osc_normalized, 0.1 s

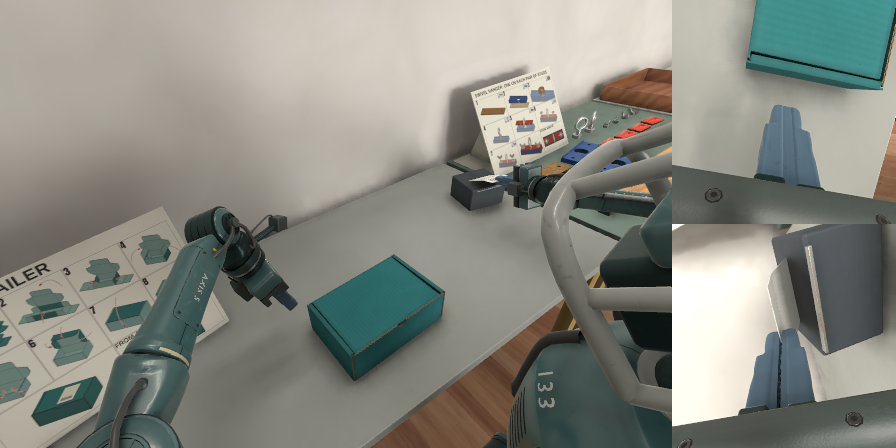R 520 -534 121, 90 -31 -30, -28 10 -96, 0. L 504 167 155, -12 -37 -92, -99 6 10, 0. Base. Camera 84 312 633, 68 -43 -59, -59 -80 -10

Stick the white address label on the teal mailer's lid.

[-0.027, 0.007, 0.057, 0.018, 0.027, -0.003, 1.00, 0.000, 0.000, 0.000, 0.000, 0.000, 0.000, 1.00, 0.000, 0.000, 0.000]
